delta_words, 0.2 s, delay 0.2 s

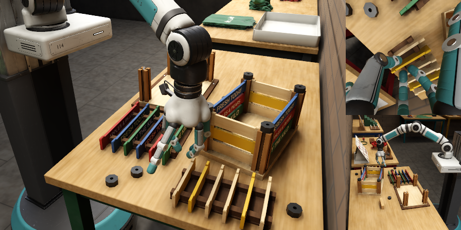R 32 437 580, 0 100 1, 93 1 -37, 19, tips 0 -18 146, 111 -36 131, 10 14 146, -11 15 146, -112 -37 129. Base. Camera 558, 0 51 86, 100 0 0

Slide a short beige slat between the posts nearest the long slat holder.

R down 40 near 8 tipaway 0 open 1t500500500i503499497m500500500r500500500l500500500
